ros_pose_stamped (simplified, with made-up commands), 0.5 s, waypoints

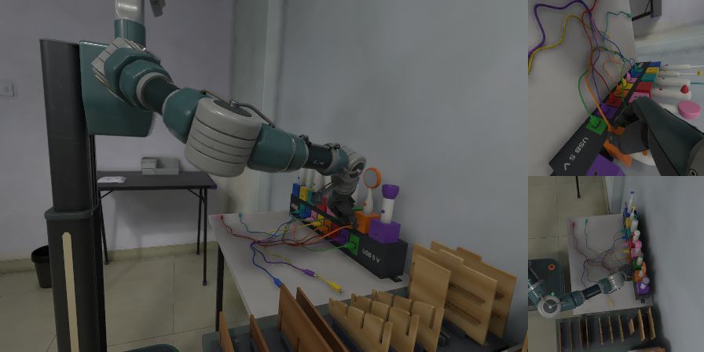R 635 -273 116, 61 -15 -78, -2 98 -21, 0, tips 16 38 124, 16 59 126, 7 45 64, -10 43 57, -22 42 52. Base. Camera 153 -820 355, 35 92 -17, 94 -34 6
pose: {position: {x: 0.6351, y: -0.2731, z: 0.1161}, orientation: {x: -0.043, y: 0.941, z: -0.095, w: 0.320}}
gripper: {position: 0.0000}
thumb: {thumb_x: 0.0156, thumb_y: 0.0379, thumb_z: 0.1241}
index: {index_x: 0.0156, index_y: 0.0595, index_z: 0.1258}
middle: {middle_x: 0.0067, middle_y: 0.0446, middle_z: 0.0637}
ring: {ring_x: -0.0101, ring_y: 0.0427, ring_z: 0.0571}
little: {little_x: -0.0220, little_y: 0.0417, little_z: 0.0517}
base: {forward: 0.0000, left: 0.0000, turn_left: 0.000}

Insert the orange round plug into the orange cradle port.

pose: {position: {x: 0.6382, y: -0.2728, z: 0.1168}, orientation: {x: -0.044, y: 0.941, z: -0.095, w: 0.322}}
thumb: {thumb_x: 0.0163, thumb_y: 0.0523, thumb_z: 0.1191}
index: {index_x: 0.0176, index_y: 0.0447, index_z: 0.1208}
middle: {middle_x: 0.0066, middle_y: 0.0446, middle_z: 0.0632}
ring: {ring_x: -0.0102, ring_y: 0.0434, ring_z: 0.0563}
little: {little_x: -0.0218, little_y: 0.0419, little_z: 0.0515}
base: {forward: -0.0001, left: 0.0000, turn_left: 0.000}
